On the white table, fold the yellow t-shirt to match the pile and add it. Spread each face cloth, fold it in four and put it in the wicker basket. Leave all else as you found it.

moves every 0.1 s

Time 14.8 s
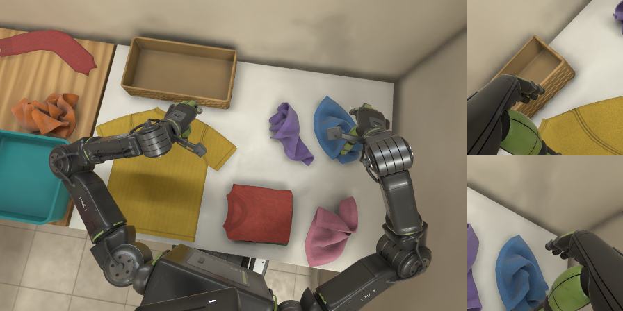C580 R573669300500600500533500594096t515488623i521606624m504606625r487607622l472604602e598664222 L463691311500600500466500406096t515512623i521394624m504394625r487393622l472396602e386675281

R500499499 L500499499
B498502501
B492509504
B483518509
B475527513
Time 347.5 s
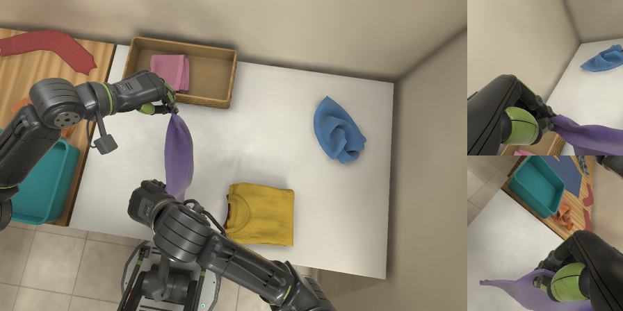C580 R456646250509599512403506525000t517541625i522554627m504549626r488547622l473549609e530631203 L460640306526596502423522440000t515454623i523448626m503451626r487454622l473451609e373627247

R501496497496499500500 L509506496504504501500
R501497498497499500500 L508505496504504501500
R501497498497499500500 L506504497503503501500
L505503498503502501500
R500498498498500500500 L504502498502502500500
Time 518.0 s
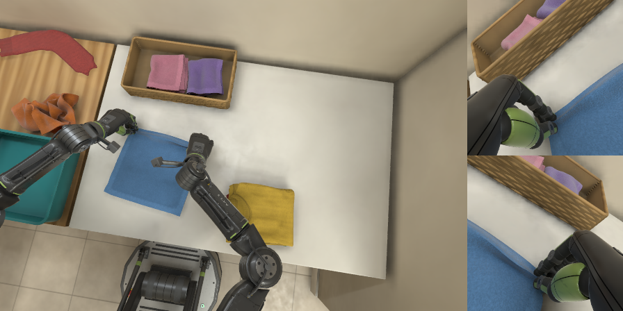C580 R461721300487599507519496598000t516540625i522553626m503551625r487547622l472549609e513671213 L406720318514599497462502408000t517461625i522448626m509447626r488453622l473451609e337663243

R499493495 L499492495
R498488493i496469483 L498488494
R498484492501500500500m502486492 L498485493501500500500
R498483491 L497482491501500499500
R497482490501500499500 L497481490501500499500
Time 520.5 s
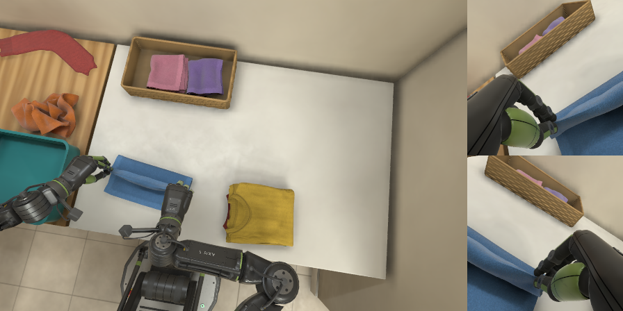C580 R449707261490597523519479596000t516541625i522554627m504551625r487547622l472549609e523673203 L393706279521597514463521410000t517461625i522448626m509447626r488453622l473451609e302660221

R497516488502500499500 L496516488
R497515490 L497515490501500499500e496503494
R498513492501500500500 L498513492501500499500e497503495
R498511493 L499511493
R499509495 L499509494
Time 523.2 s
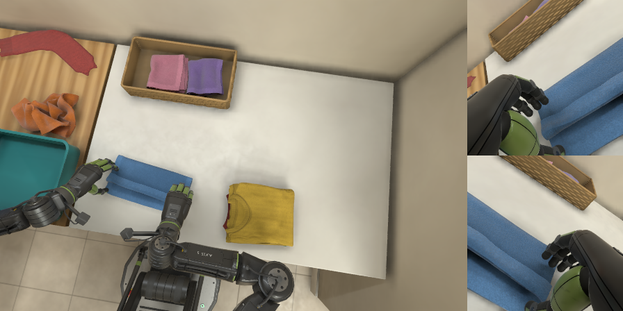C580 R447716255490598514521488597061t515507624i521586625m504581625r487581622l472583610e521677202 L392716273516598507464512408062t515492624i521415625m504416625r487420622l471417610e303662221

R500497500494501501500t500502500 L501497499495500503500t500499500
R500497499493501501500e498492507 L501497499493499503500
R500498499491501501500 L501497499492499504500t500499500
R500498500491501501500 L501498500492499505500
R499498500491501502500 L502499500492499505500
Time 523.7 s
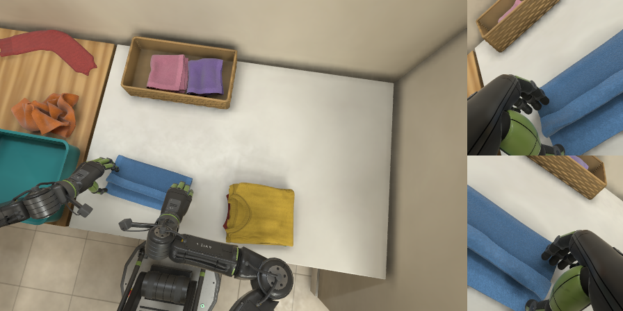C580 R446716255488599499522504597061t515509624i521584625m504584625r488585622l472587610e520674205 L392715273509599492465496407060t515491624i521416626m504416625r487415622l473413609e306660226

R499498499491500502500 L501499499492500505500
R499499499491500501500 L501498499493500505500
R500500499492501501500 L501500499493499505500
R499501499493502502500 L502501499494499504500
R499501499493501502500 L501501499494499504500
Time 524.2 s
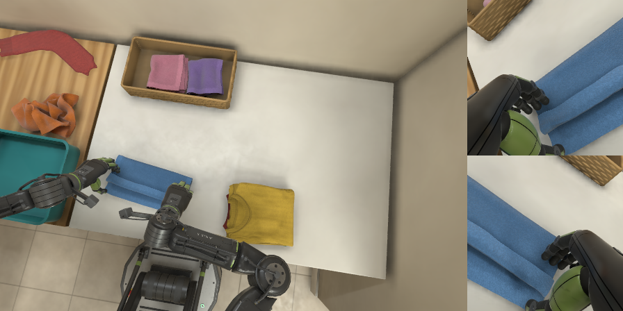C580 R446716254485598484524520595060t515509624i521584625m504585625r488585622l472587610e518673207 L392715272501598479467481408060t515491624i521416626m504416625r487415622l473413609e312658230

R499501499494501502500 L501501499494499503500
R500500500497501501500
hold
R500499499500500500500
hold
L500499499
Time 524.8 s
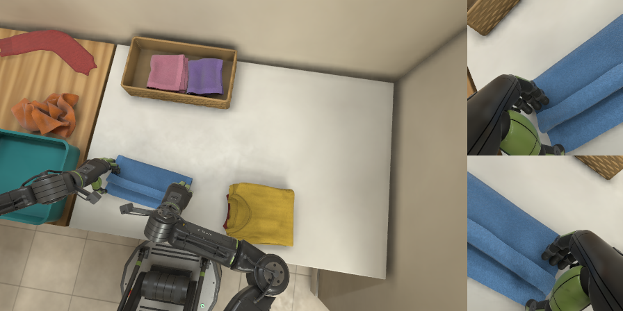C580 R445716254484596479524524594060t515509624i521584625m504584625r488585622l472587610e517674208 L392716272499597475468476408060t515491624i521416626m504416625r487415622l473413609e313658232

R500500497 L500500497e501497501
R499500495 L499500495
R499501494 L499500494
R499501493 L499500493
R498500491 L498500491
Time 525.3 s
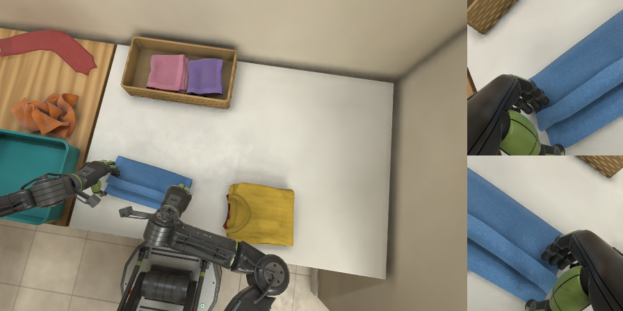C580 R445717252484597480524524594061t515509624i521584625m504585625r488585622l472587610e517674207 L392716270499597475468476408060t515491624i521416626m504416625r487415622l473413609e313657231

R497499489 L497499489
R497498489500499501500 L497498488
R497498489 L497498488
R497498488 L497498489
R496498488 L497498489
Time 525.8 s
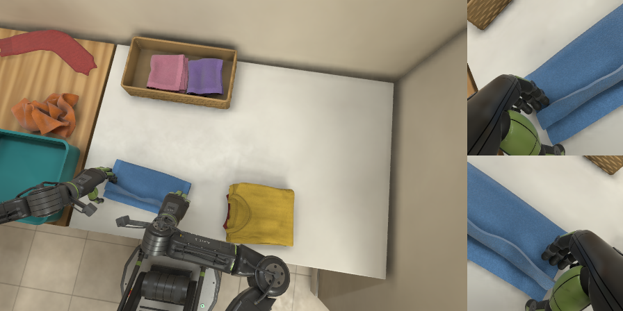C580 R443716246483596479523524594061t515509624i521584625m504585625r488585622l472587610e518675206 L390716264499597475468476408060t515491624i521416626m504416625r487415622l473413609e310657229

R496498488 L497498488
R497498488500499501500 L497498488
R497498489501499501500 L497497488
R497498490 L497497489
R497497489501499501500 L497497489501500499500
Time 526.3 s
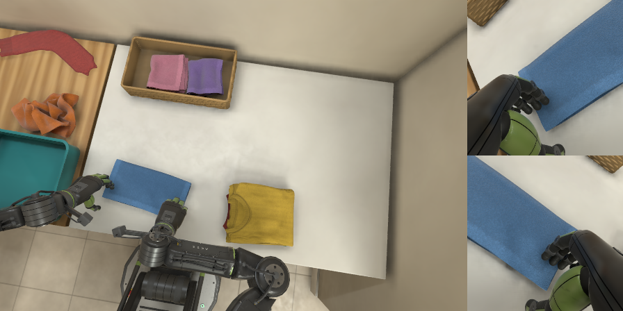C580 R441716240482596480522523595061t515509624i521584625m504585625r488585622l472587610e518676206 L388715258499597475468476408060t515491624i521416626m504416625r487415622l473413609e307657227

R498497489501499501500 L497497489
R498497489 L497497489501500498500
R498497489501499500500e501498500 L497497489
R498497489501499501500 L496497488501499499500
R498497490501499501500 L497496488501499499500
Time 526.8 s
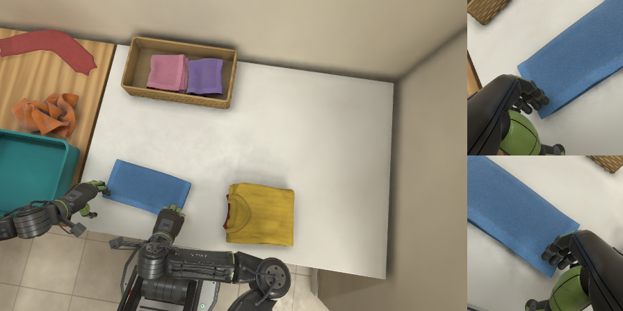C580 R440715235481596482520522595061t515509624i521584625m504585625r488585622l472587610e519676205 L386714253502597477468479408060t515491624i521416626m504416625r487415622l473413609e303657223

R498497489501499501500 L497497489501500499500
R498497490 L497497490501500499500
R499498493501500500500 L498498493501500499500
hold
hold
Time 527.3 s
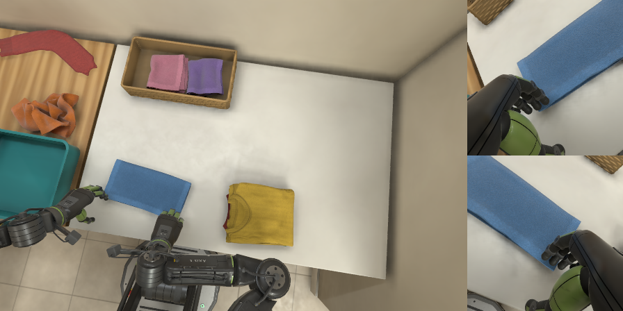C580 R439714232481597483519521596061t515509624i521584625m504585625r488585622l472587610e519677204 L385713249504598479467481407060t515491624i521416626m504416625r487415622l473413609e300657220

hold
R500496499 L501495499t500487501i500511500m500512500r500512500l500513500
R500491498501499500500 L500490499501501500500
R501487497502498500500 L500485499502502500500t500493500i500507500m500507500r500507500l500505500
R502484497503497500500 L500483499503502500500t501488498i500506499m500504499r500504500l500502500
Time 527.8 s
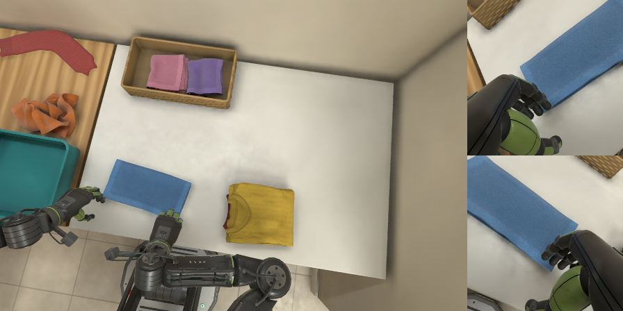C580 R439710231481597484518519597061t515509624i521584625m504585625r488585622l472587610e519676205 L385709249503598480466483408039t515480625i521426626m504427625r487426622l473424609e300655220

R504481498503496499500 L501483499503503501500t500498500i500503500m500502500
R507479500504495499500 L501485500503505501500t501486497i500509498m500505499
R513477502505494499500 L502485503503509500500t499503500i500501500m500501500e498492499
R519475503505493499500 L503485505504512500500i500498500e498490499
R523476505505493499500 L504486508504515500500i500496501
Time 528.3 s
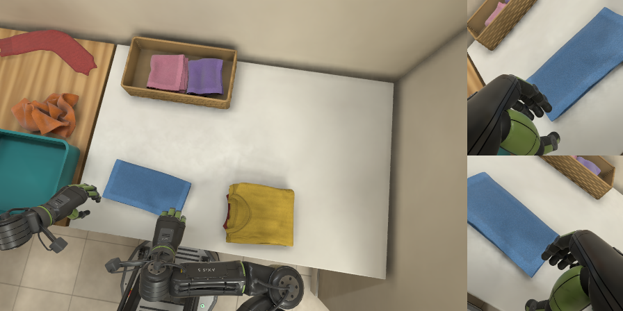C580 R445700233484598490509511599061t515509624i521584625m504585625r488585622l472587610e525669203 L386702251501599486454488412030t515475624i521430625m504430625r487428622l473426609e299651219

R524478506505493499500 L505488510504517500500
R525481507504493499500 L505491511503517500500
R525483507503493499500 L505493512503518499500
R526484507502494499500 L505495511503517499500
R527485507502495499500 L504497510503516499500
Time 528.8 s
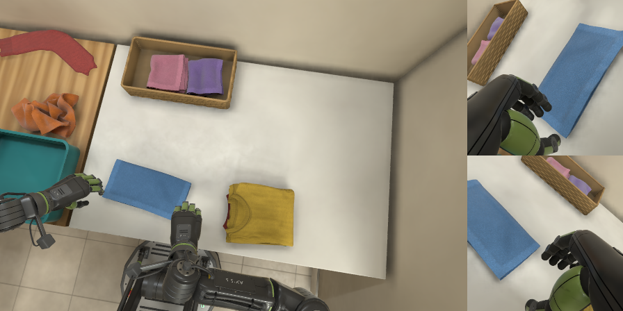C580 R460689237488599495495504600061t515509624i521584625m504585625r488585622l472587610e536661190 L388698258497600492427493432034t515478624i521429625m504429625r487428622l473426609e299650220

R529486508502495500500 L504499509503516499500
R529486509502495500500 L504501509503516498500
R529488509502495500500 L504501509503516498500
R530489509502495499500 L503502509503515498500
R530490509501496499500 L503503509502515499500
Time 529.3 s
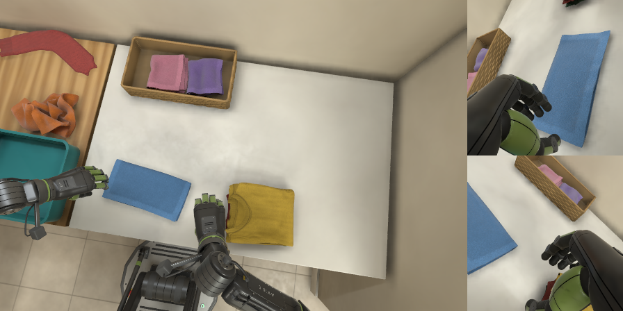C580 R476683243489599498486501599061t515509624i521584625m504585625r488585622l472587610e544655176 L390699264499600498410498456034t515478624i521429625m504429625r487428622l473426609e301651222

R530491508501496499500 L503503509502516498500
R530493508501496500500 L503503509502516498500
R529494508501497499500 L503504508501515498500
R529495509501497499500 L503505507501515499500
R529495509500497499500 L503505507501516499500
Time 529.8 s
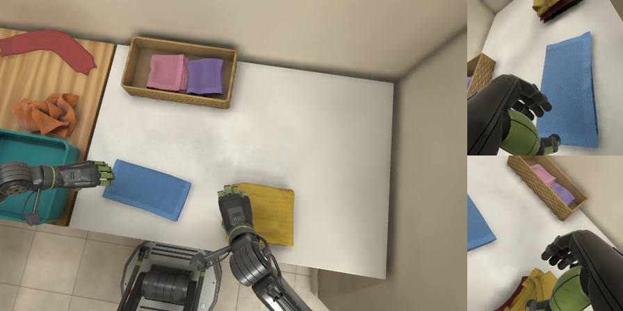C580 R492680248490600498479500598061t515509624i521584625m504585625r488585622l472587610e546652167 L392701269501600500401501484034t515478624i521429625m504429625r487428622l473426609e305654225

R530496508500497499500 L503506507501516499500e511503510
R530496508500497499500e502495492 L503508506500516499500
R530496508500498499500 L502510505500515499500
R529496508501498499500 L502513504500515499500
R526497506501498499500 L502514504500514499500
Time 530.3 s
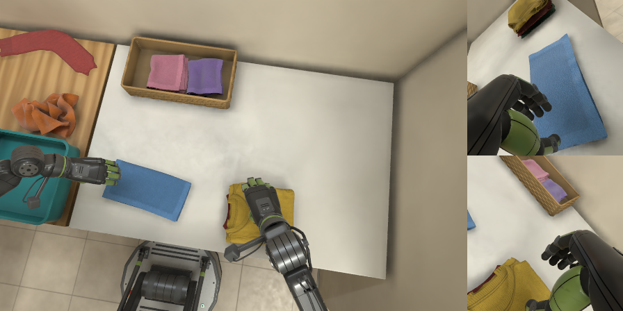C580 R506679253492600498475500597061t515509624i521584625m504585625r488585622l472587610e547650163 L394706272503600499401503510034t515478624i521429625m504429625r487428622l473426609e311657230

R523498505 L501512503501512499500
R519498505500499499500 L501510502501510500500
R515498504 L501508501500509500500
R511498503 L500506501500506500500
R508499502 L500505501500504500500
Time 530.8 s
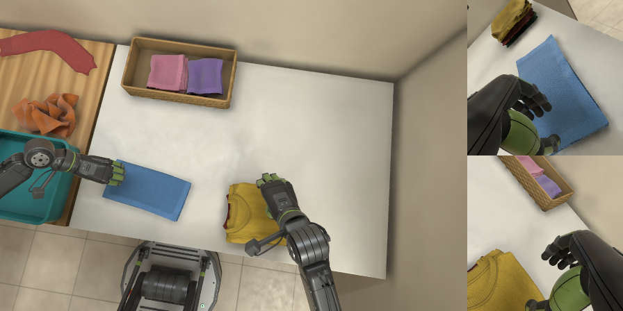C580 R517678256493600498473500596061t515509624i521584625m504585625r488585622l472587610e547650163 L395712273504600499404504528034t515478624i521429625m504429625r487428622l473426609e316661233

R504499500
L499500499500501500500
hold
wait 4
R498498500 L498499500
hold
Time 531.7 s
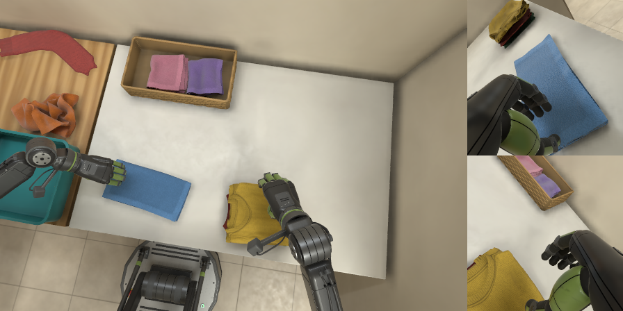C580 R518678256493600498474500596061t515509624i521584625m504585625r488585622l472587610e547650163 L395713274503600499405504530034t515478624i521429625m504429625r487428622l473426609e317661234

hold
R499499499
hold
L500502499
L500507499
L500510498
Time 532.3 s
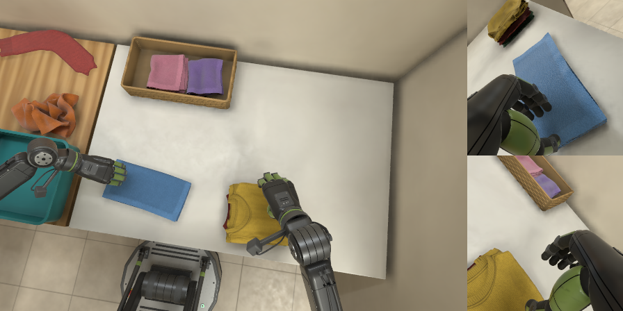C580 R518678256493600498474500596061t515509624i521584625m504585625r488585622l472587610e547650163 L395715274503600499405504530034t515478624i521429625m504429625r487428622l473426609e317662234

L500511498
L501511499
L501511499
L500508499
L499505499
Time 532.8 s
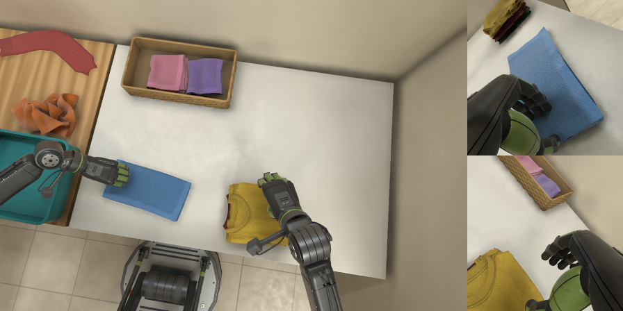C580 R518678256493600498474500596061t515509624i521584625m504585625r488585622l472587610e547650163 L396720273504600499405504530034t515478624i521429625m504429625r487428622l473426609e318664234

hold
L499503499t501500501m500499501
hold
L499502499
Lm500498500
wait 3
L499502498t500494500i500505500m500504501r500506500l500505500
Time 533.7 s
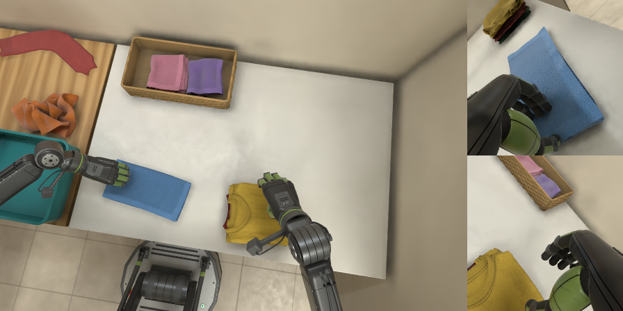C580 R518678256493600498474500596061t515509624i521584625m504585625r488585622l472587610e547650164 L396720274503600499405504530034t515478625i521429625m504429625r487428622l473426609e318664234

L500502498
L501502498t500493500i500506500m500505500r500506500l500505500
L501502498t500494500i500506500m500506500r500506500l500505500
L501502498t500494500i500506500m500506500r500506500l500505500
L501502498t500494500i500506500m500505500r500506499l500505500
